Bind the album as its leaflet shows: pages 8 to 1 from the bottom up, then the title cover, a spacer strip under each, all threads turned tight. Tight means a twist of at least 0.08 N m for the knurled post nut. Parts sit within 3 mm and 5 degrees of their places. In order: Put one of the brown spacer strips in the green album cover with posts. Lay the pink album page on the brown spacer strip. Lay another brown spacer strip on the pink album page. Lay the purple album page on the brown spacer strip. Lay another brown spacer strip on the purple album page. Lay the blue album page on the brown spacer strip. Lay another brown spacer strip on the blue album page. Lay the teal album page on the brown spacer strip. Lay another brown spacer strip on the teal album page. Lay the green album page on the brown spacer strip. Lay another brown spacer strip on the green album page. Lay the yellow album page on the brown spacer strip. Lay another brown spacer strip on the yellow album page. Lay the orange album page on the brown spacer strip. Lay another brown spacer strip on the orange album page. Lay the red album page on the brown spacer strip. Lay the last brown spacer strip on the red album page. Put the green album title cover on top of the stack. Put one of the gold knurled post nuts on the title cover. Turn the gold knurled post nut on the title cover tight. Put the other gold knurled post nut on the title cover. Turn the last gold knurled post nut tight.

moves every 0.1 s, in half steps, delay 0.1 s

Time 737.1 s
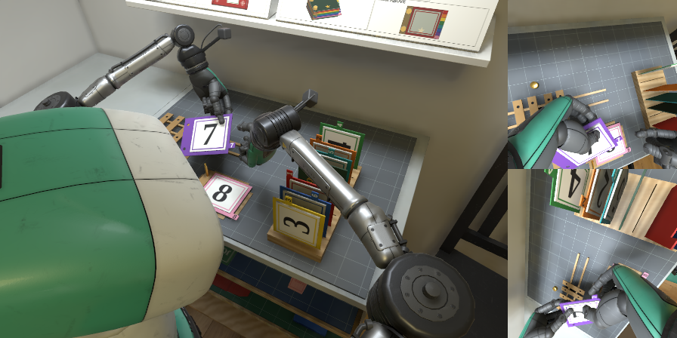C545 R488624402442524578531595495010t515529624i515564625m506544574r490540566l478539560e542598291 L472628423517554418467424444000t515460623i524444624m505445624r490457556l478458551e389606401

R453504441516486492500 L452486486473498491500
R448504437518486492500 L457490489477496493500
R447506445518486494500 L465492490481496494500
R449508477512490496500 L477494493486498496500t500481492m500509496
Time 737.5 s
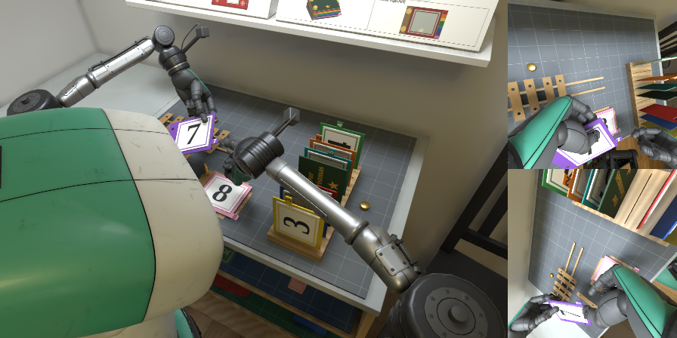C545 R478625390436517575536593509010t515529624i515564625m506544574r490540566l478539560e546599285 L462625420523537410463418457000t515460623i524444624m505445624r490457556l478458551e381601396

R458508508507496499500 L484498496490498498500
R472506516503498499500 L492500499
R487502510
hold
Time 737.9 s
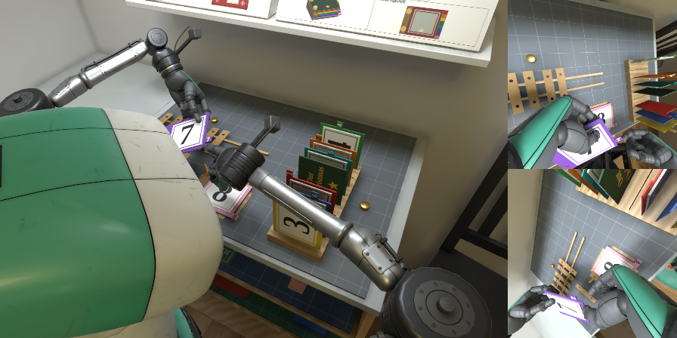C545 R470626391433515573537592515010t515529624i515564625m506544574r490540566l478539560e545600287 L459625419524531408462416462000t515460623i524444624m506445624r490457556l478458551e378599394

hold
R500500500
hold
R499500502
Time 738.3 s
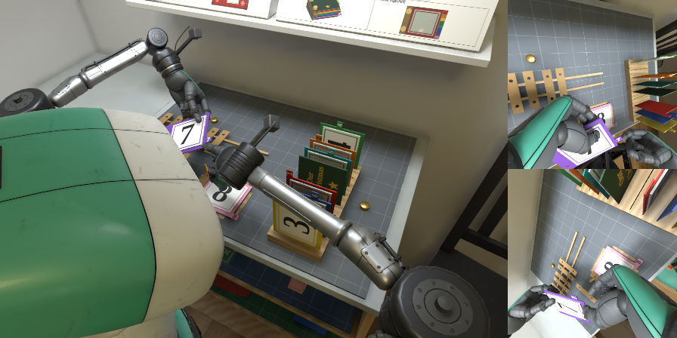C545 R470626391433515573537592515010t515529624i515564625m506544574r490540566l478539560e545600287 L460624419524531408463416462000t515460623i524444624m506445624r490457556l478458551e378599394

R492500510500502500500
R483500519500504500500
R477502523500504500500
R479504524
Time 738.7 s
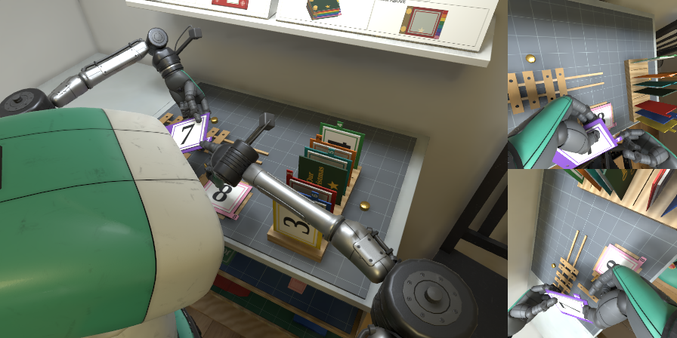C545 R468627394435515574537592514010t515529624i515564625m506544574r490540566l478539560e543600290 L460624419524531408463416462000t515460623i524444624m506445624r490457556l478458551e378599394

R481504520
R482504518t500503500i500498500
R488502514t500505500i500496500
R492502510
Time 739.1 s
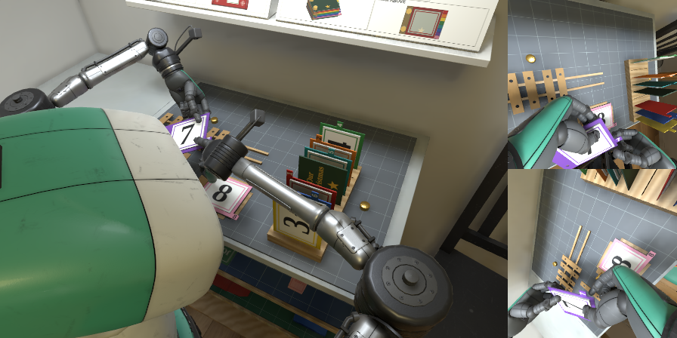C545 R463628398435515575537592514009t515530624i515563625m506544574r490540566l478539560e539600295 L460624419524531408463416462000t515460623i524444624m506445624r490457556l478458551e378599394

R496500505t500504500i500496500
Rt500504500i500496500
Rt500504500i500496500
Rt500504500i501495500
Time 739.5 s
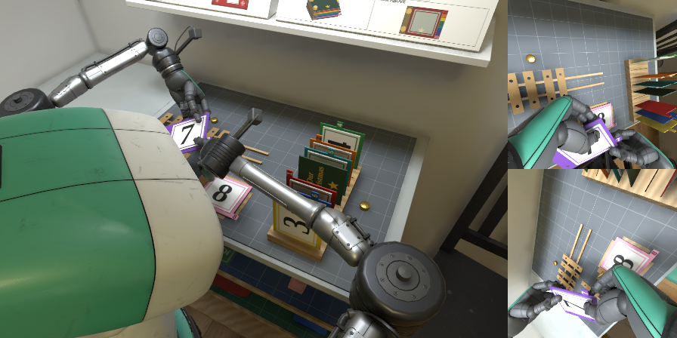C545 R463628399435515575537592514001t515535624i516558625m506544574r490540566l478539560e537600296 L460624419524531408463416462000t515460623i524444624m506445624r490457556l478458551e378599394

Rt500504500i501495500
Rt500504500i501495500
Rt500503499i500496499
Rt501512496i502488495m500500498r500500498l500500498 Lt500486495i499505499m500507497
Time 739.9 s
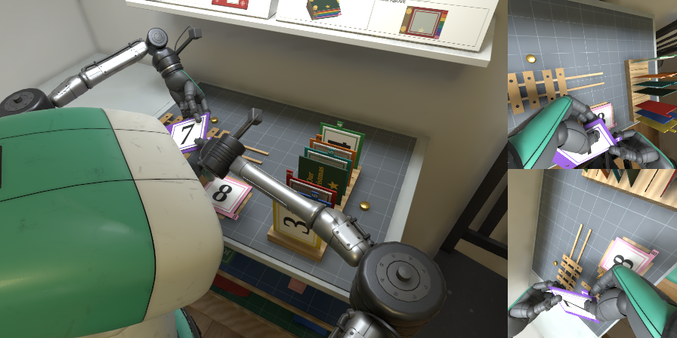C545 R463628399435515575537592514000t515538625i516555626m506544574r490540566l478539560e537600296 L459624419524531408463416462000t515460623i524444624m506445624r490457556l478458551e378599394

Rt502520491i503481490m500500497r500500497l501500497 Lt500495498i500502499m500502499
Rt503522490i504479490m500500497 Lt500501500i500499500m500499500
Rt502522491i502479490m500500497r500500497l501501497 Li500498500
Rm500500497r500500497 Lt500501500i500497501m500499500
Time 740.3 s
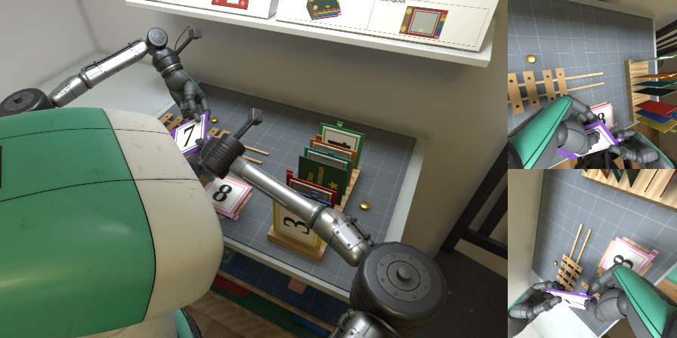C545 R463628399435515575537592514000t515540624i518554625m506544571r490540563l479539557e538600296 L459624419524531408463416462004t515462624i524444624m506443625r490457556l478458551e378599394

Rt503521491m500500497l501500498 Lt500501499i500497500m500498499
Rm500500497r500500497l500500498 Lt500506500i500494500m500493500r500501501l500501501
Lt501511500i500491500m500490500r500501502
Rt504521491m500500497r500500497l500500498 Lt501513501r500501505l501502505
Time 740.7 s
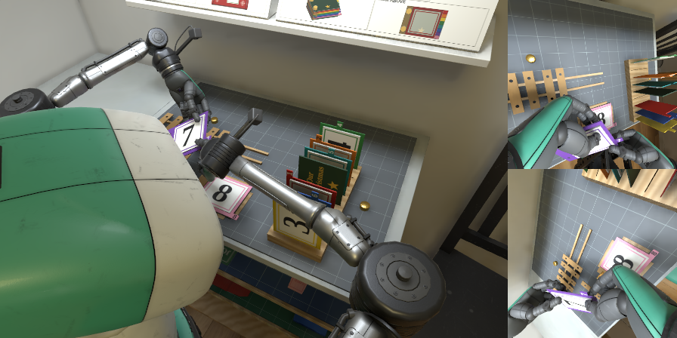C545 R463628399435515575537592514000t515540624i518554625m506544567r490540560l479540554e537600296 L459624419524531408463416462011t514466623i524439625m506439625r490458556l478458551e378599394

Lt501507501r500501504l501501503
Rt505521491m500500497r500501498l500501498 Lt500502501r500501507l501501506
Lt500499500
Lr500501505l500501504
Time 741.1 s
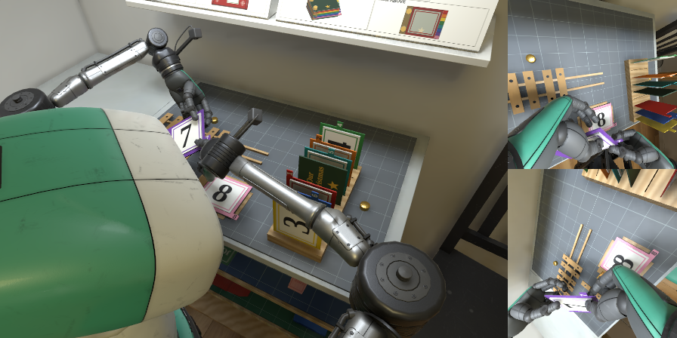C545 R463628399435515575537592514000t514540624i518554625m507544564r491540558l479540552e537600296 L459624419524531408463416462027t515475625i524433625m506433625r490459562l479460556e378599394

Rt506521491m500501499r499501499l500501499 L499498502r500500502l500500502
L497496507l500500501
L496494516
Rr500502499 L494492524
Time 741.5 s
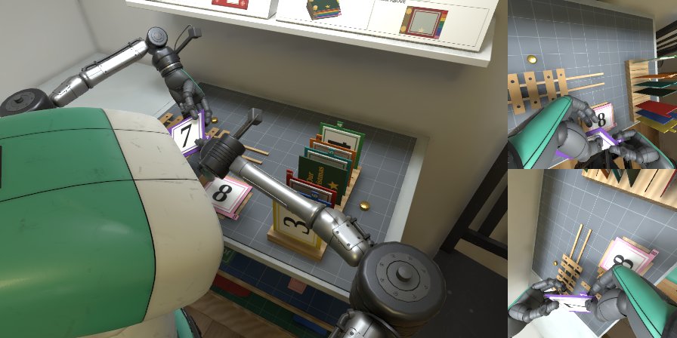C545 R463628399435515575537592514000t515540624i518554625m506545563r490541557l478541551e537600296 L459624420524531408463416462026t515474624i524433625m506433625r490459566l478461559e379599395

L492490529
L490488535
L491486533
L492488529
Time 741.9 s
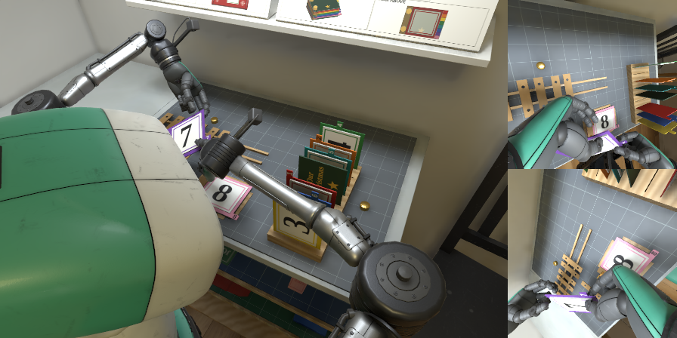C545 R463628399435515575537592514000t515540624i518554625m507545563r490543556l478541551e537600296 L457621428524531408463416462026t515474624i524433625m506433625r490459566l478461559e384603398

L496494516
hold
L500498500
Rt507521491
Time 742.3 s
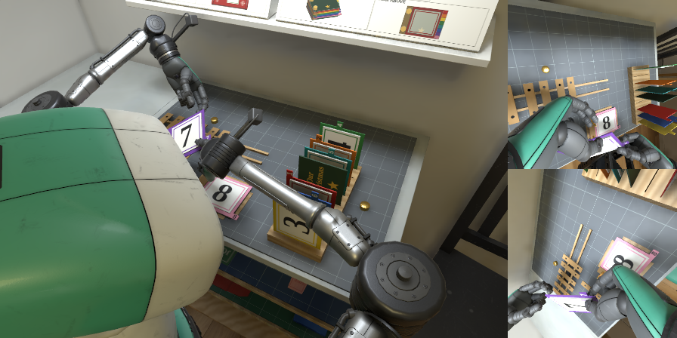C545 R463628399435515575537592514000t515540624i518554625m507545563r490543556l478541551e537600296 L457621430524531408463416462026t515474624i524433625m506433625r490459566l478461559e386604399

hold
R501500498t507520491i502480491 Lt500504500i500496500m500496500
R504502491498504504500t506518493i502483493
R508504482494510508500t506516494i501484494e512498488 L501500498501502498500
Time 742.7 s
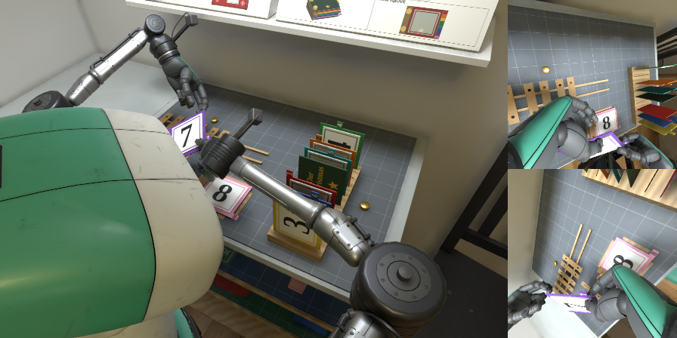C545 R463628399435515575537592514000t516540624i518554625m506545563r490543556l478541551e538600296 L457621430524531408463416462029t515476624i524431625m506431625r490459566l478461559e386604399

R512508470492516514500t505515494i499484493e516500483 L499502497504506495500
R516510461490522518500t505513495i496484492 L495504496509512493500
R520512458490524520500t506513495i502486494 L493506495515518489500
R519510460490524520500t504513495i502488495 L492508492520522484500
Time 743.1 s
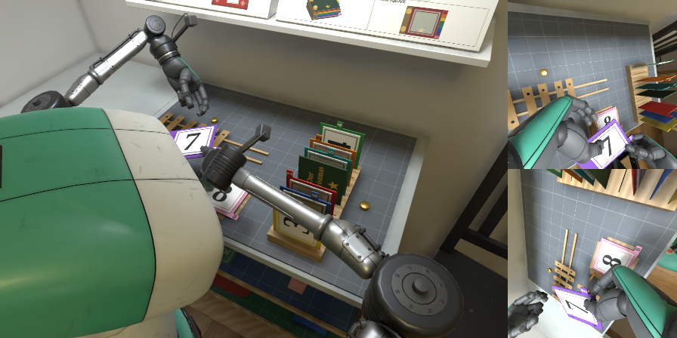C545 R466630392444513582528596503000t518539624i518554625m507545563r490543556l478541551e541601292 L456622430520534408457419460034t515478624i524429625m506429625r490459566l478461559e385604399

R516510461490522520500i500487495 L490510492522526483500
R516510461490522520500 L490510492522526483500
R518508462490524520500i502488496 L490508492522526483500
R517510464490524520500t502513496 L490508492520526482500
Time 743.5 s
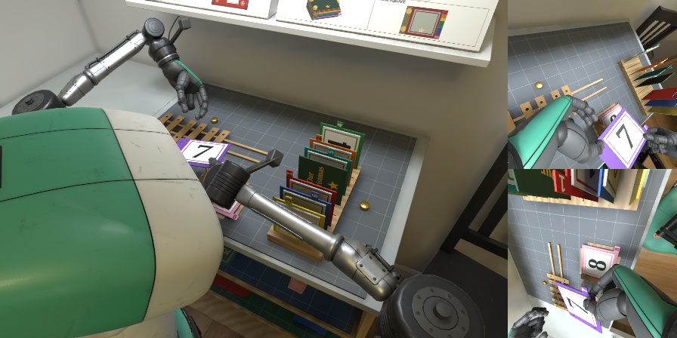C545 R471632384457513590513599492000t518539624i516554625m507545563r490543556l478541551e545604287 L454624428508547412440432458034t515478624i524429625m506429625r490459566l478461559e383602397

R515512463490522518500t502512496i502488495 L490508492520526482500
R515518465490522518500 L490508492522526483500
R512528472491518516500 L490508492522528483500
R508534482494512510500e505516487 L490508492522528483500
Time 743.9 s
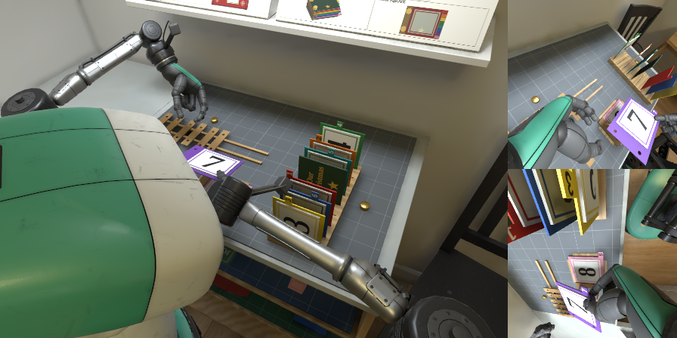C545 R474636377471515595498599484000t518539624i516554625m507545563r490543556l478541551e548608282 L451627427498560420424447462034t515478624i524429625m506429625r490459566l478461559e379600395

R504526491496506505500 L490508494520526484500
R502514496 L488508493520526484500
Rt501513496 L488508493520526482500
L490508492522528483500
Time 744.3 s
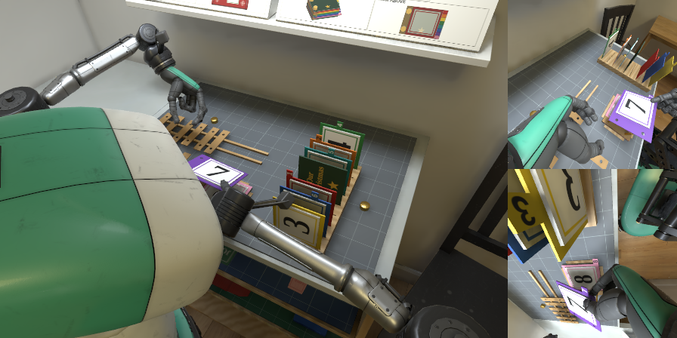C545 R475641375474516595494598482000t518539624i516554625m507545563r490543556l478541551e549611280 L449629426490572431412462472034t515478624i524429625m506429625r490459566l478461559e376597393

L490508492521528485500e486494488
L489508491521526485500e484498487
L488506493520526484500e486494488
L488506493520528484500e488492488
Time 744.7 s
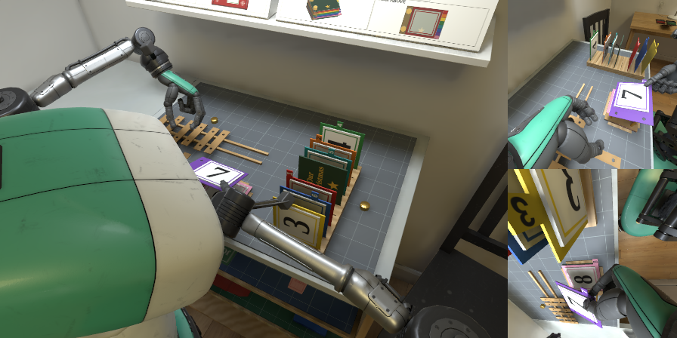C545 R475640375474516595494598482000t517539625i516554625m507545563r490543556l478541551e549611280 L446632425487584448403478488034t515478624i524429625m506429625r490459566l478461559e372595389

L490508494521528485500
R500500500 L489506495521528485500
Rt501513495 L489506495521528487500
L487506495521528487500
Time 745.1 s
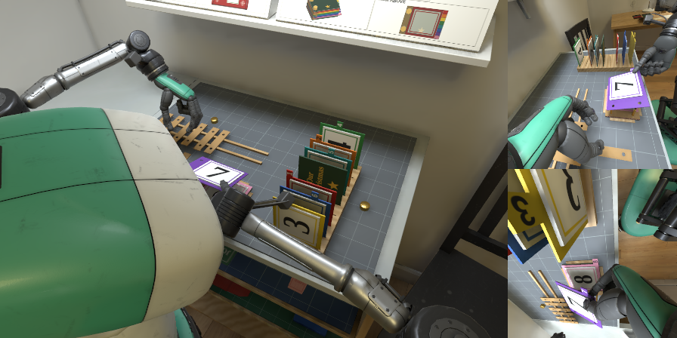C545 R475641375474516595494598482000t517539625i516554625m507545563r490543556l478541551e549611280 L444633424487592462401487504034t515478624i524429625m506429625r490459566l478461559e370594387

L487506495521528487500
L489506495521530487500
L488510497521530487500
L488512497521528487500
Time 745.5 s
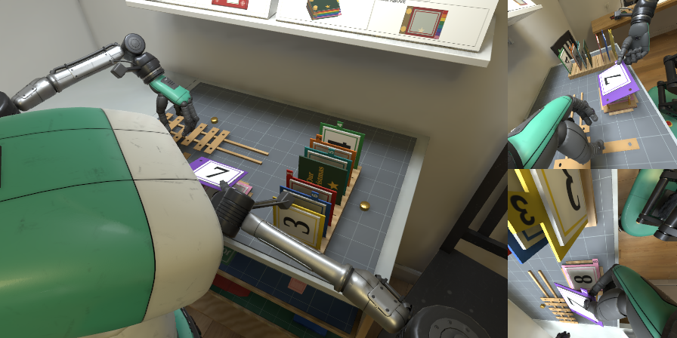C545 R475641375474516595494598482000t517539624i516554625m507545563r490543556l478541551e549611280 L441636424490598481404496527034t515478624i524429625m506429625r490459566l478461559e366593383

L486516496521528487500
L487522495520528489500
L488528497517524490500
L492532499512518492500
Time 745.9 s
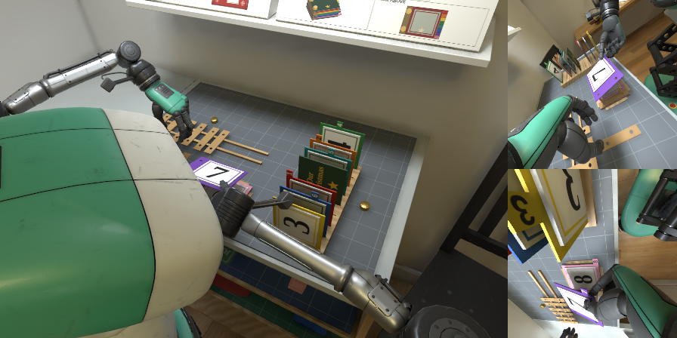C545 R475641375474516595494598482000t517539624i516554625m507545563r490543556l478541551e549611280 L439640424496600495410498543034t515478624i524429625m506429625r490459566l478461559e364592380

Rt500512495 L496526500507510494500
L498516499
hold
L501502498
